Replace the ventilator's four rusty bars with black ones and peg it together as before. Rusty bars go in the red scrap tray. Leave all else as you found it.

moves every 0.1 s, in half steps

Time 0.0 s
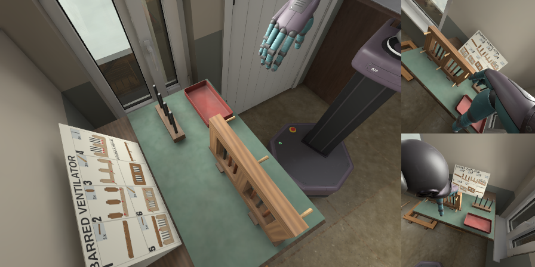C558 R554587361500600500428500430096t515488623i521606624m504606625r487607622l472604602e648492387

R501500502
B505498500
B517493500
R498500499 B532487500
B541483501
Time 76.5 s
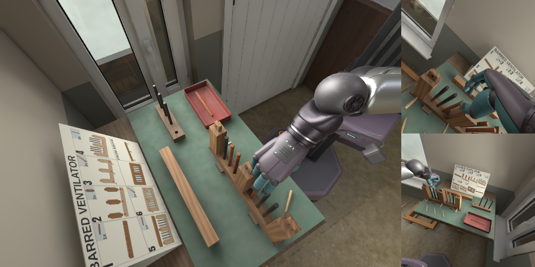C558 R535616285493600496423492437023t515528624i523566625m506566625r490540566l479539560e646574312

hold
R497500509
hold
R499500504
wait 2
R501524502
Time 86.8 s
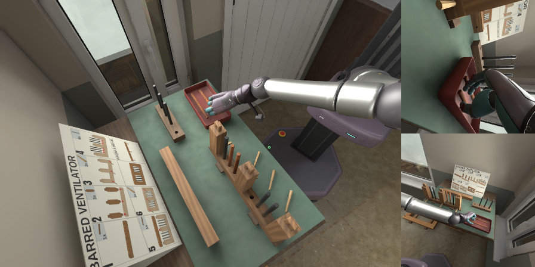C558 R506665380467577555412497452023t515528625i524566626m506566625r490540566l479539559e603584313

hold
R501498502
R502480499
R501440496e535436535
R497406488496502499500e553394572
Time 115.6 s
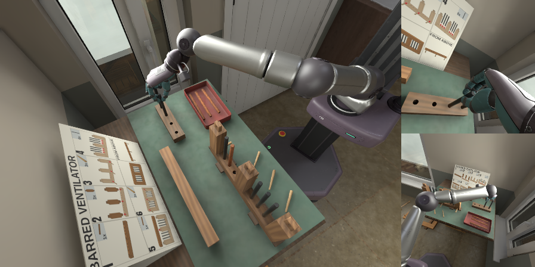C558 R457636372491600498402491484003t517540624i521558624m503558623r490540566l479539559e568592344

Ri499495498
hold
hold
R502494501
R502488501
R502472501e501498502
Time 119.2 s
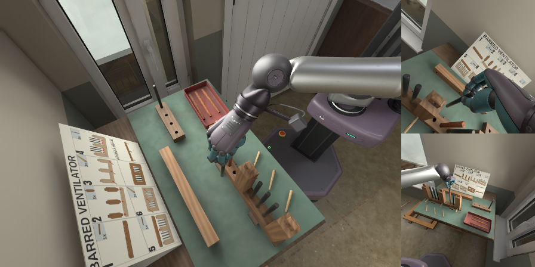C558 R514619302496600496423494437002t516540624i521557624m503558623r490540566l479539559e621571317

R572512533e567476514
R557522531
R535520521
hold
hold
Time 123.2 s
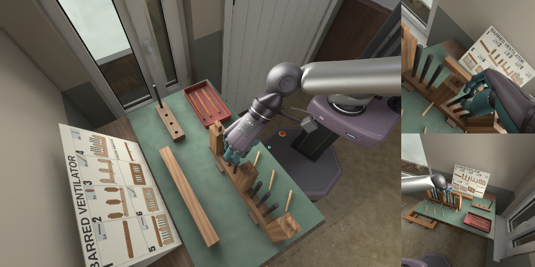C558 R523629307496600496423495437019t516532624i522565624m503566623r490540566l479539559e630568319

Ri502502502m503502502
R501486504i501499500e501502496
R501462504501500502500i501499500e506498500
R501440504499500504500e512492505
R501428504500500506500e514488511
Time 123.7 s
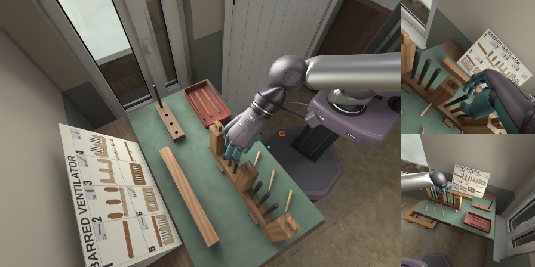C558 R523623307495600496423493437023t515528624i524565625m506566625r490540566l479539559e631567319

R492438517e502488514
R477462542499500504500e480488518
R471484550e472490517
R480496539
R491500519
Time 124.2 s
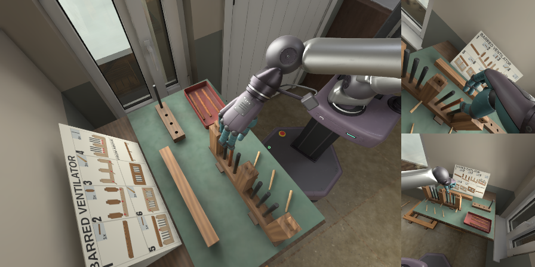C558 R519617313492600496423491437023t515528624i524565625m506566625r490540566l479539559e629565322

hold
hold
hold
R501522502
R501546502
R501566502e494512487
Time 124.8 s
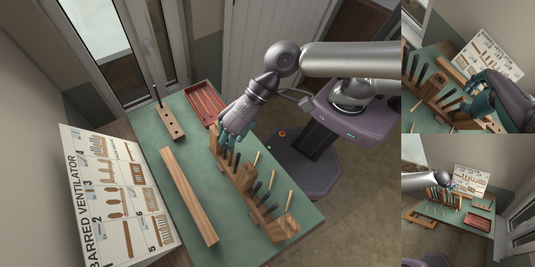C558 R519622314492600496423491437023t515528624i524565625m506566625r490540566l479539560e628565322

R501568502e492514486
R501550502
hold
hold
hold
hold
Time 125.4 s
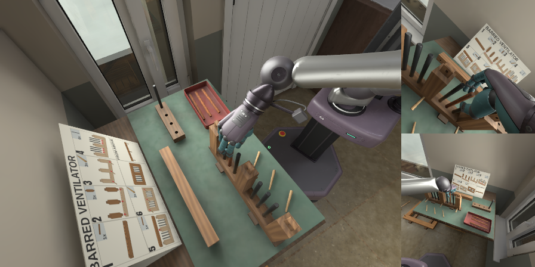C558 R519629314492600496423491437023t515528624i524565625m506566625r490540566l479539559e627567321

Rt500505500i498497500m499496499
Rt500506500i498495499m499495498
Rt500506500i499495499m499495498
Rt500507499i499495498m499495498
Rt501508499i500495499m499496499
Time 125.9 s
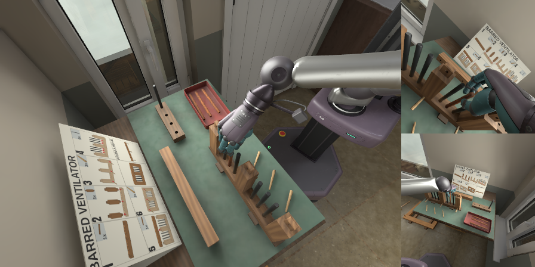C558 R518629314492600496423491437008t516536624i522559624m504559623r490540566l479539560e627567321

Rt501508499i500496499m499496499
Rt501508498i500496499m500496498
Rt501510497i499495498m500495498
Rt500511497
Rt500510497
hold
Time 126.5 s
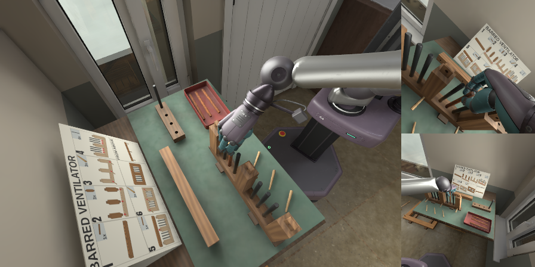C558 R519629314492600496423491437003t516540624i521557624m503558623r490540566l479539559e627567321

hold
R501496502
R501492502
R501480502
R501470502
R501462502
R501462502
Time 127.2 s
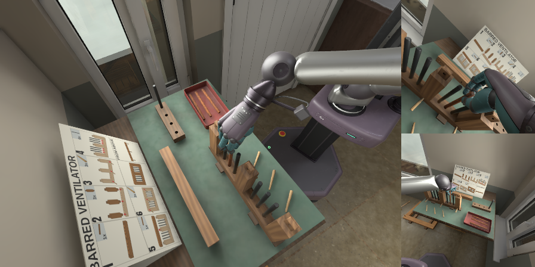C558 R519626314492600496423491437003t516540624i521557624m503558623r490540566l479539559e628566322

R501472502
hold
hold
hold
hold
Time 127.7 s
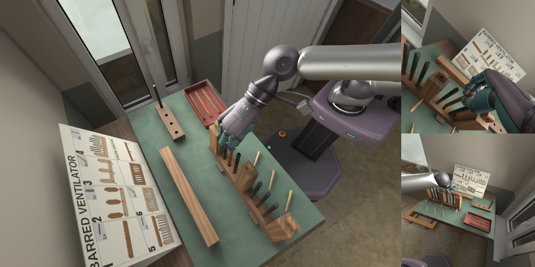C558 R519622313492600496423491437003t516540624i521557624m503558623r490540566l479539560e628565322

R531494520498512501500e539498497
R562492540498526501500e574498497
R578490560498534499500e593498496
R569490578498534499500e579502498
R532494595499526498500e531492512
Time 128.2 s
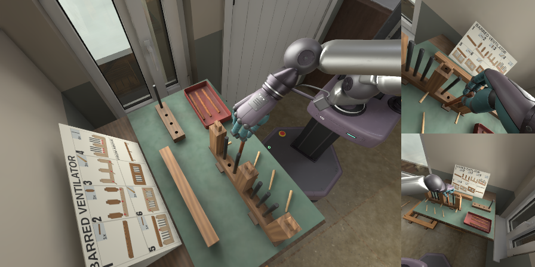C558 R529621321492600496414491450003t516540624i521557624m503558623r490540566l479539559e641565322

R494498612e481478528
R465498621e442466542
R449500625e421466550
R444498623e413470553
R444498623e411476553
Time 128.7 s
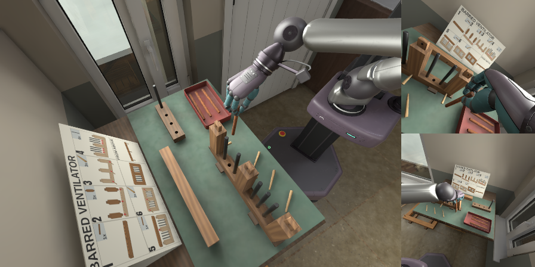C558 R523621345492600496411492455003t516540624i521557624m503558623r490540566l479539559e631559330

R444498623e409484552
R444498623e406492551
R444498623e401502548
R444498623e400510548
R444500623e398516549
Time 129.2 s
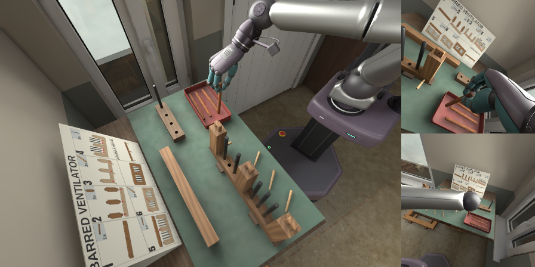C558 R511621370493600497411492455003t516540624i521557624m503558623r490540566l479539559e610558340

R444500623e397522553
R446498622e399528559
R446500622e400534565
R446500622e404538570
R449506617e409540575
